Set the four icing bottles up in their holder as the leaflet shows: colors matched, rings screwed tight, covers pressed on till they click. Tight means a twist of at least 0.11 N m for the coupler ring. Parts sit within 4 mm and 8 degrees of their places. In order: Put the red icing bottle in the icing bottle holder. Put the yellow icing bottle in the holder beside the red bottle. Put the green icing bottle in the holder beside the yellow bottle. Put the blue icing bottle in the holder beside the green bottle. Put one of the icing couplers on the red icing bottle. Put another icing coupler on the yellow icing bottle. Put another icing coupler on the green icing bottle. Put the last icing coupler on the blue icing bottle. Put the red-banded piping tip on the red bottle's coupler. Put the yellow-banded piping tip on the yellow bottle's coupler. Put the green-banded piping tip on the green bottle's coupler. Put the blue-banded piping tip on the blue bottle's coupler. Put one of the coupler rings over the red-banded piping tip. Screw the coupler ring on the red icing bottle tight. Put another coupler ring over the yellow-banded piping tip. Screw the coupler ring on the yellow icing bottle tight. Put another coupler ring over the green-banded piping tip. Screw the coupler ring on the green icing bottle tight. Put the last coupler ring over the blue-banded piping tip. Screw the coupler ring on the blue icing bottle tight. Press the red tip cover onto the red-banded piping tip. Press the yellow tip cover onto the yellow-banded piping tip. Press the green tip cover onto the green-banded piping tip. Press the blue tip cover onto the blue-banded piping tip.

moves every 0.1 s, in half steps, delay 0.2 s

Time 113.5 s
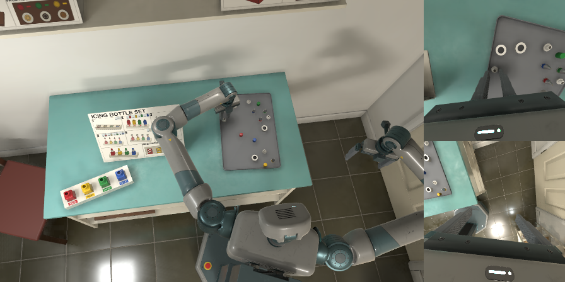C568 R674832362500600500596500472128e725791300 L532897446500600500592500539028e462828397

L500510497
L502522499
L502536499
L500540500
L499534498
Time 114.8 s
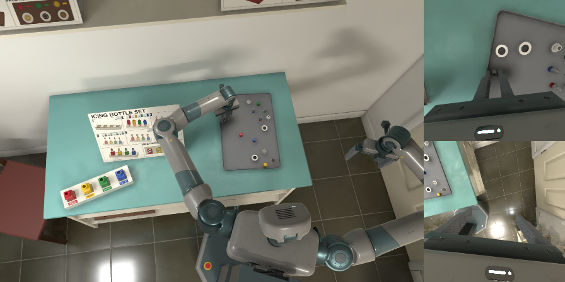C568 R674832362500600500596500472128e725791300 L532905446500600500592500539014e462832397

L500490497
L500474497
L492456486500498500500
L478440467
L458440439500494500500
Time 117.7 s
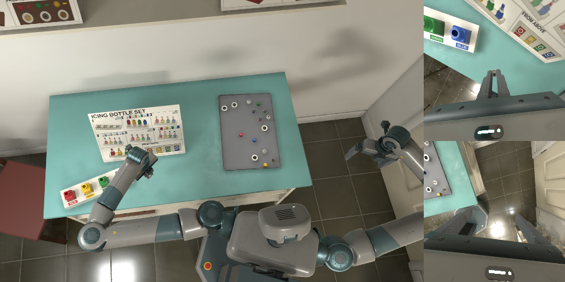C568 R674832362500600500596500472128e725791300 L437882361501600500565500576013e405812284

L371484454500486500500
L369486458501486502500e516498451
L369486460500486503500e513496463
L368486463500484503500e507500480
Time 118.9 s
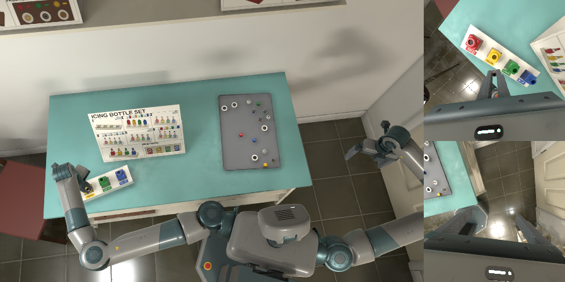C568 R674832362500600500596500472128e725792300 L369875344502600500543499590013e409810269

L380494496501494504500e483502577
L404502499499496506500e487504570
L433510500
L463514500
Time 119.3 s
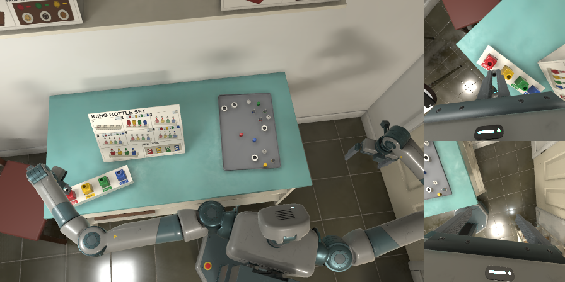C568 R673832362500600500596500472128e725792300 L347874343502600500538499593013e406811281

L483508500
hold
hold
L502498499
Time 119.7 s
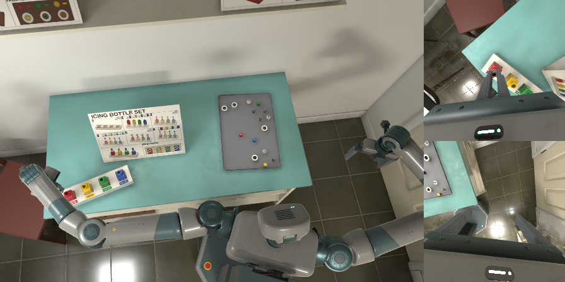C568 R674832362500600500596500472128e725792300 L340876343500600500537500593013e405811288

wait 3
L503498498
hold
L503498498
hold
hold
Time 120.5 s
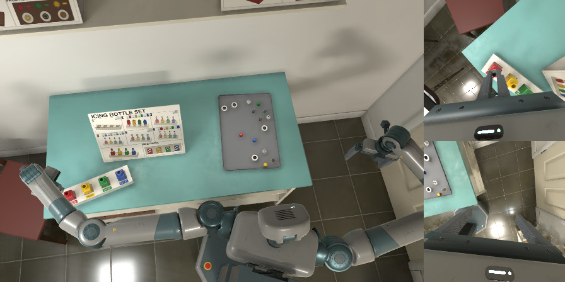C568 R674832362500600500596500472128e725792300 L340876343500600500537500593013e405811288

L511508494
L520518493
L521524492
L518522494502500499500
L511520494
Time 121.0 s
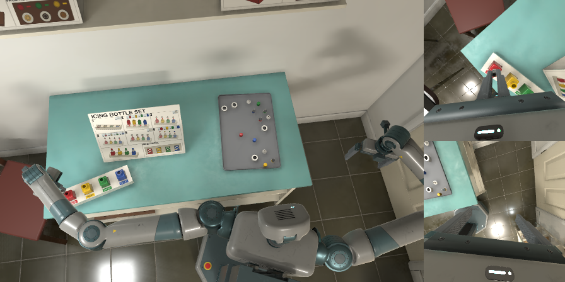C568 R674832362500600500596500472128e725792300 L342878342500600499537501593013e405812286

L505516496
L503516498
L502516499
hold
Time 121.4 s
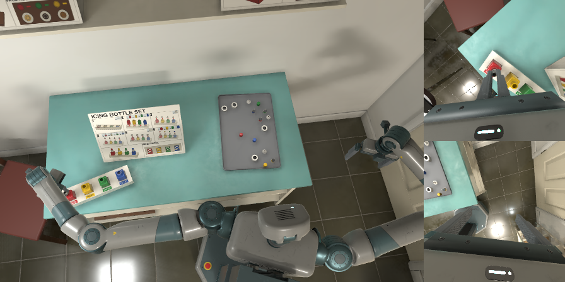C568 R674832362500600500596500472128e725792300 L344882342500600500537500593013e405813283

hold
hold
L500500497500500500514
hold
hold
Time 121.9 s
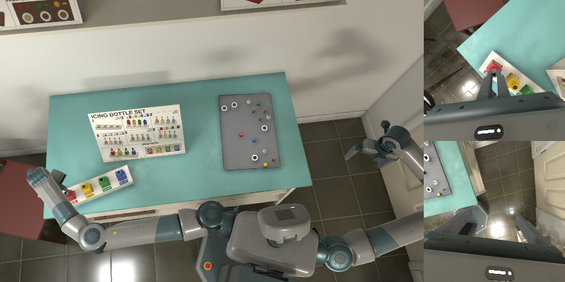C568 R674832362500600500596500472128e725791300 L344883342500600500537500593013e405814283

L502498499
L503494498
L503480498
L506464498
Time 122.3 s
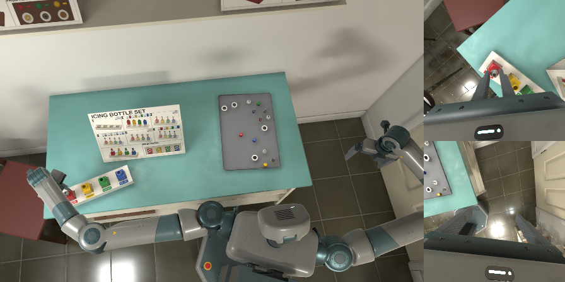C568 R674832362500600500596500472128e725792300 L344884342500600500537500593027e405814284

L524450505e501484492
L549444516500502500500e506484478
L590456531500504500500e506490468
L624474543500508500500
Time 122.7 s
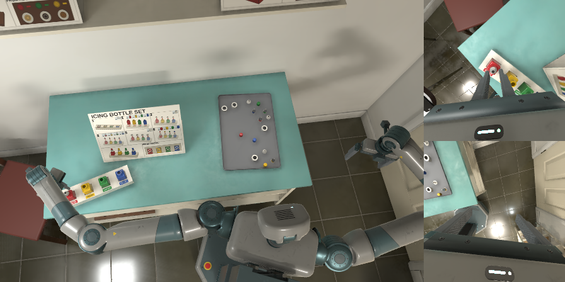C568 R674832362500600500596500472128e725792300 L346878343500600500537500593027e406812283

L647494551500510500500
L658504552502510499500
L664510553500512497500e504504485
L665512552500512497500e500508497
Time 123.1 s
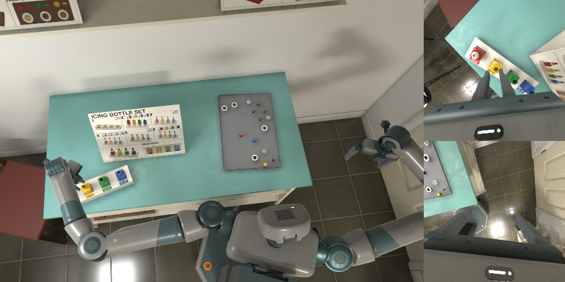C568 R674832362500600500596500472128e725791300 L366874350499600500541501591027e407810276

L665514552500512497500e497506512
L664512550502512496500e494506522
L666512549502512496500e491506534
L667512548500512497500e488506554
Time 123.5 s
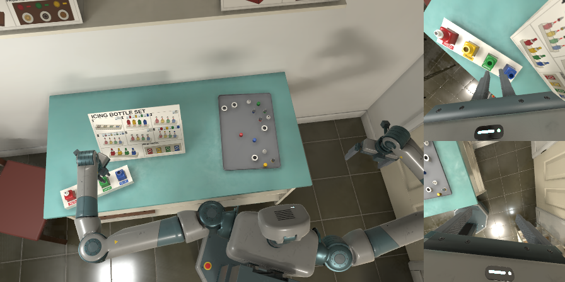C568 R674832362500600500596500472128e725792300 L393877359498600500547501588027e408810275

L667514548500512497500e486506565
L666514546499512496500e485510581
L668512545499512496500e486510595
L667512543500512497500e489514613
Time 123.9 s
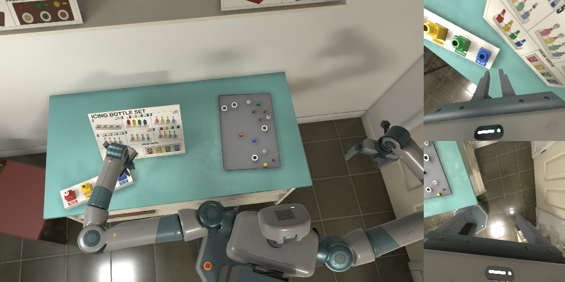C568 R674832362500600500596500472128e725791300 L421879368499600500553501585027e406811283

L668514542500512497500
L667512541500512497500
L669512539500514497500
L669512539500514497500
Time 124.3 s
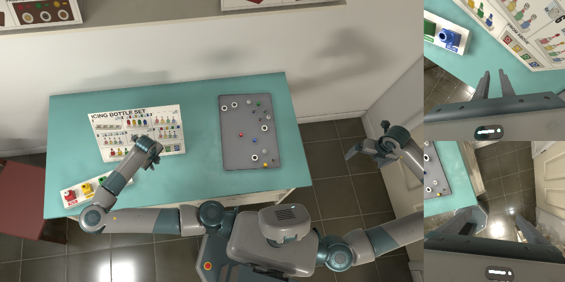C568 R674832362500600500596500472128e725791300 L449881375499600500559500581027e404813300

L669514537500512497500
L669512537500512497500
L669512534499512498500
L667512533499512498500e596534693
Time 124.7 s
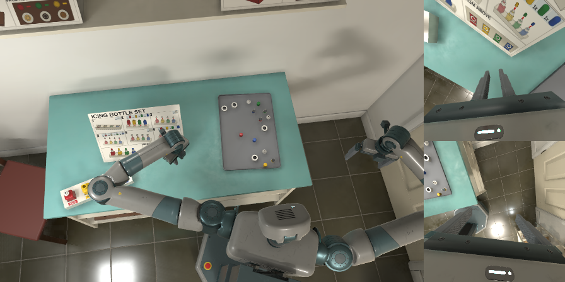C568 R674832362500600500596500472128e725791300 L477884382499600500565500576027e407816329

L668512532502512499500
L667512531502512499500
L667512528502512499500
L667512528500512497500e649526644
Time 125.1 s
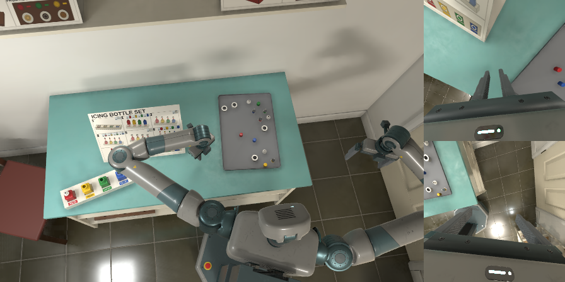C568 R674832362500600500596500472128e725791300 L505886388499600500570501571027e422822361

L669512527500512497500e655520629
L668512525502512499500
L667512523502512499500
L667512523502512499500
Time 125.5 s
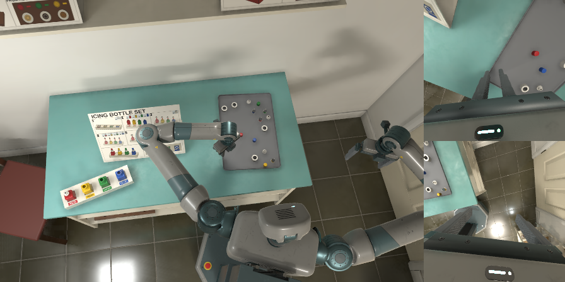C568 R674832362500600500596500472128e725792300 L534888393500600499575501566027e446827387

L665510525502512499500
L660512521500510497500
L643514519
L620518514500504497500
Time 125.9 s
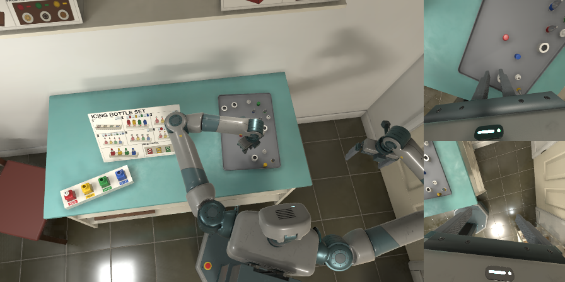C568 R674832362500600500596500472128e725792300 L562891398499600500579501561027e475830403

L583522511
L549524506
L522518503
hold
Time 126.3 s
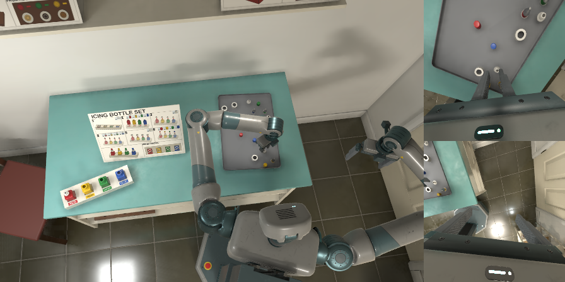C568 R674832362500600500596500472128e725792300 L582894400499600499581501559027e497833408

hold
L497498500502500499500
hold
hold
